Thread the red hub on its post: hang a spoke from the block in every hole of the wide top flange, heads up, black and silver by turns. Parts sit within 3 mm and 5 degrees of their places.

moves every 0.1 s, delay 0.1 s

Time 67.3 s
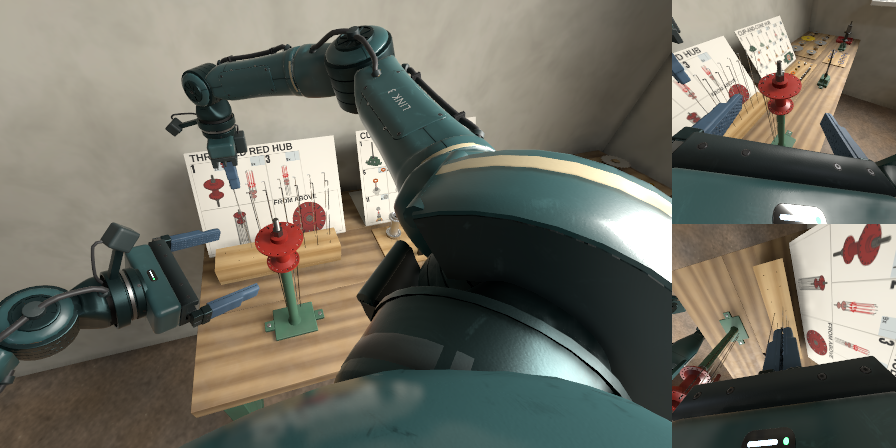C544 R444598386500600501474499597001e510528353 L461587323566534567564521426110e397556218 E445543

R500453499
R503445494500499500500
R507442486500497500500e513474496
R513445477500495500500e522473496
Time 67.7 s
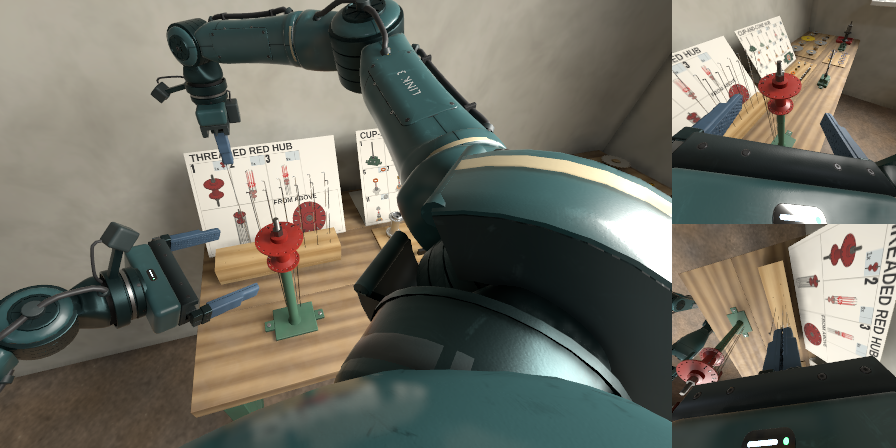C544 R444580385500600501474499596001e512520352 L461587323566534567564521426110e397556218 E445543

R519448470499494500500e527478497
R525450470499493500500e531483497
R529450472499493501500e532484496
R531451475499492501500e530485495
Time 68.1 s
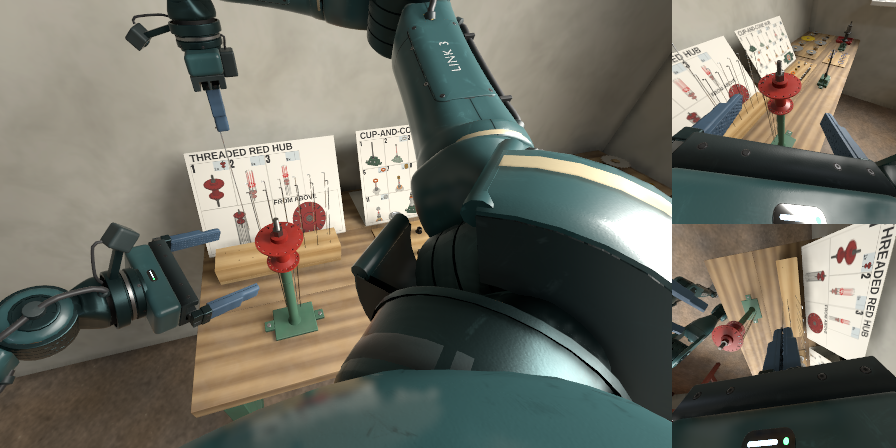C544 R452557374499600500465499594001e523511350 L461587323566534567564521426110e397556218 E445543

R533451476499492500500
R534451477499492500500
R534454476499492500500
R537464472499492500500
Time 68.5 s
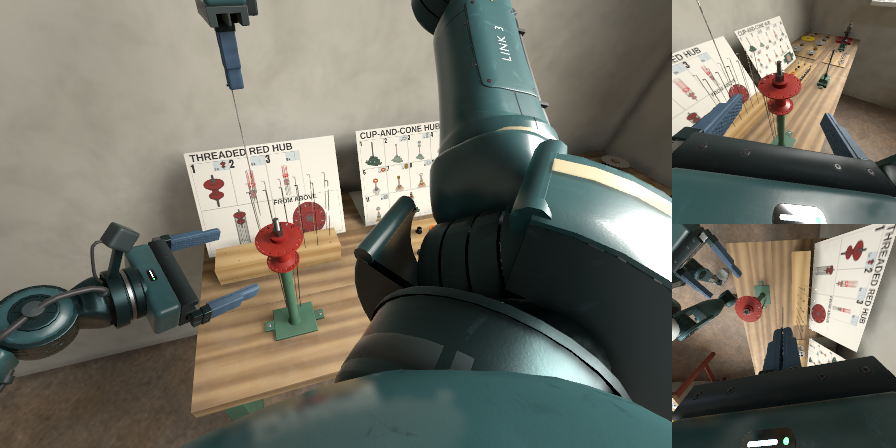C544 R465535363497600500455499589001e536506348 L461587323566534567564521426110e397556218 E445543

R538476468499492500500e530499494
R535490470499494500500e531500493
R528500474499495499500e527503494
R517507483e518506497
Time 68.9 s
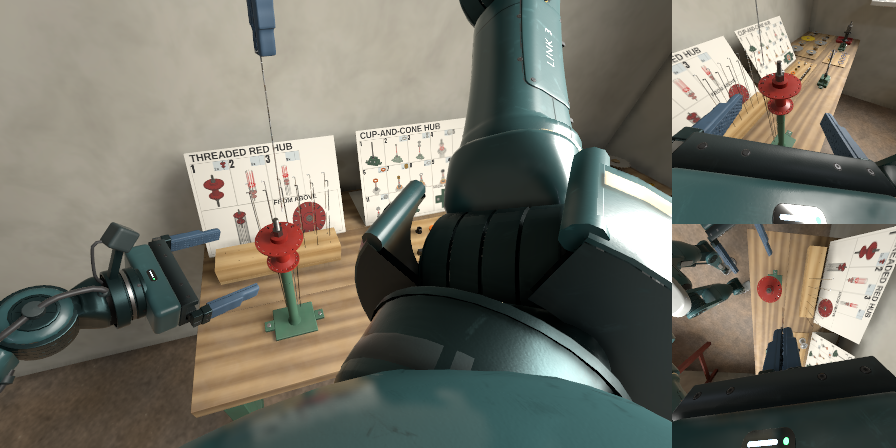C544 R482524349496600499445499583001e551506345 L461587323566534567564521426110e397556218 E445543

R507510492
R502508498499500500500
hold
hold
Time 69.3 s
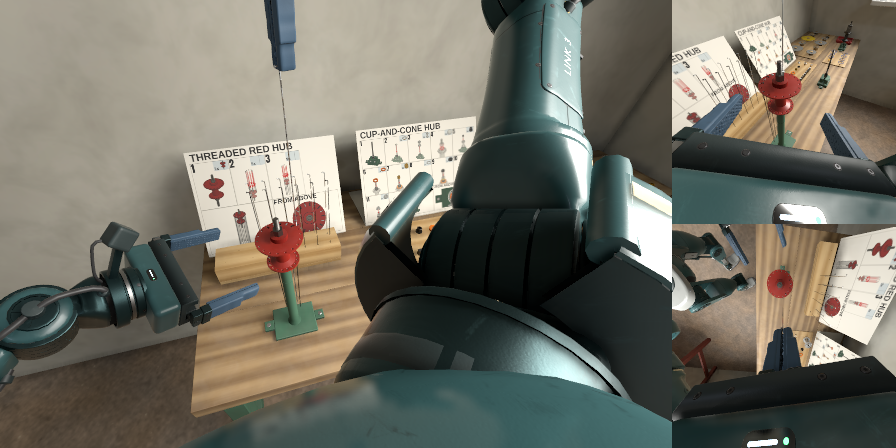C544 R486527346497600498443500582001e553507345 L461587323566534567564521426110e397556218 E445543

hold
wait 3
R500501500
R501503500
R502505500
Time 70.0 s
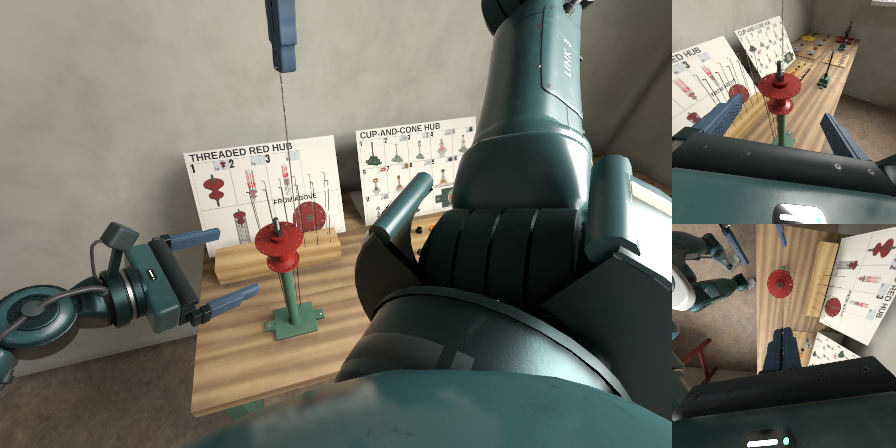C544 R486527346497600498443500582001e553507345 L461587323566534567564521426110e397556218 E445543

R501506500
R500506500
R500505500
hold
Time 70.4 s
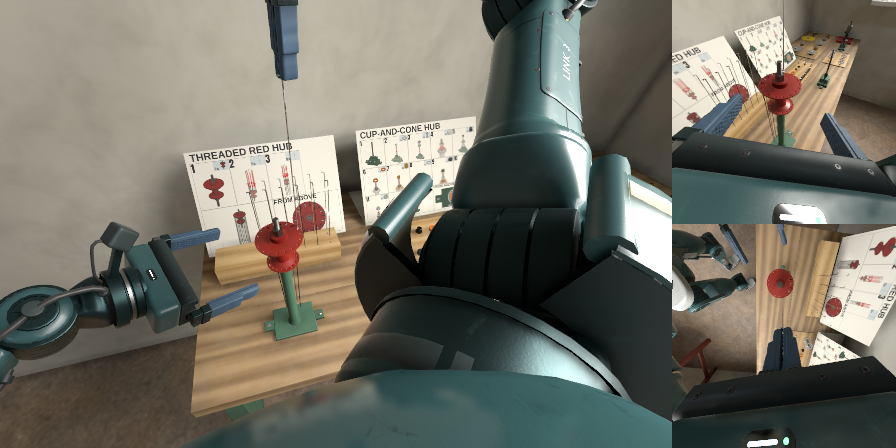C544 R486530346497600498443500582001e554509346 L461587323566534567564521426110e397556218 E445543

R500501500
hold
hold
R500508500
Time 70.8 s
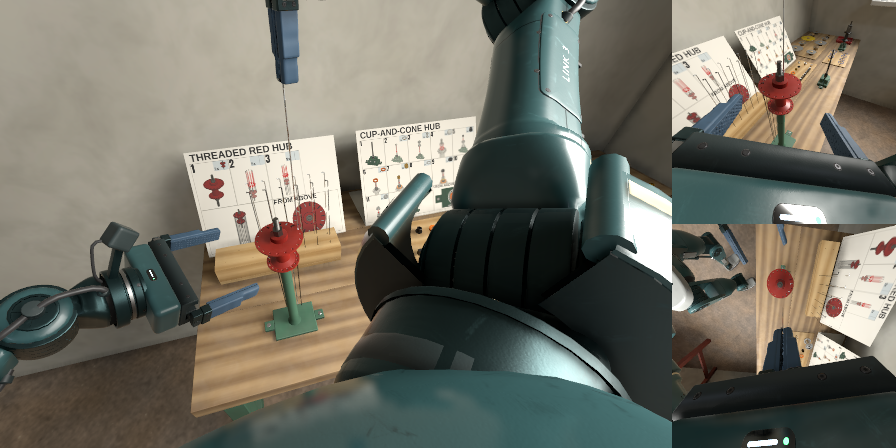C544 R486530346497600498443500582001e554509346 L461587323566534567564521426110e397556218 E445543

R500518500
R500533500
R499544500
R499550500e511521503
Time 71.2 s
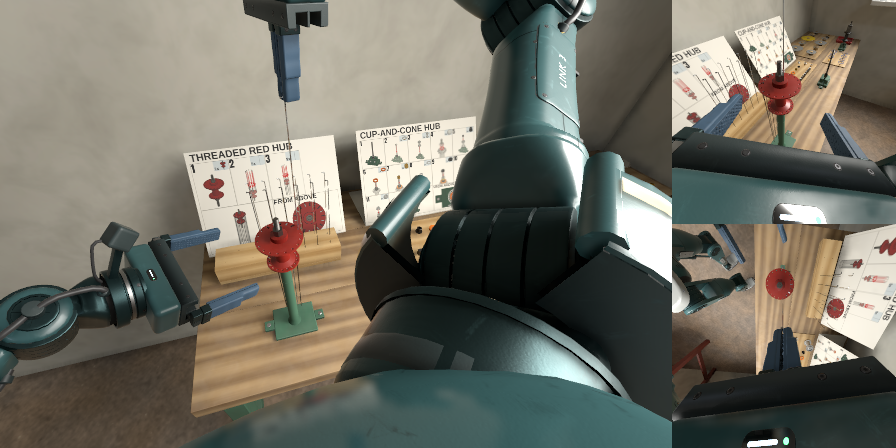C544 R486541346497600498443500582001e557516348 L461587323566534567564521426110e397556218 E445543

R499553499
R499554499
R500554499
R500553499
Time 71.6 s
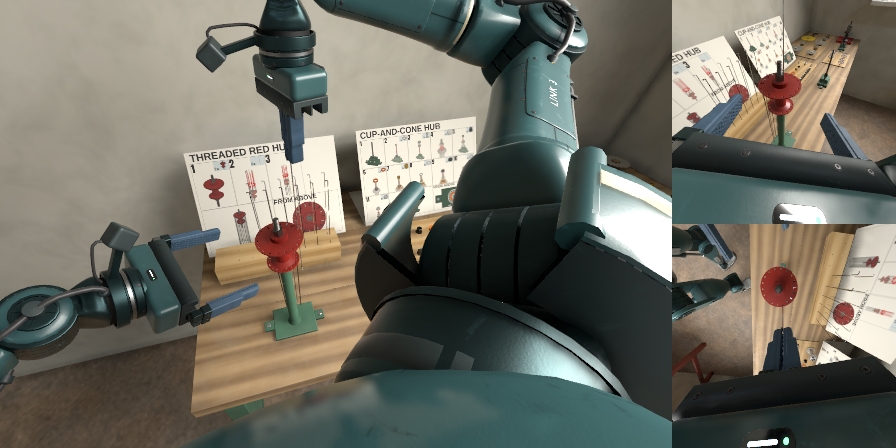C544 R486561345497600498443500582001e560523348 L461587323566534567564521426110e397556218 E445543

R499552499
R499546499
R499539499e501516502
R500528499
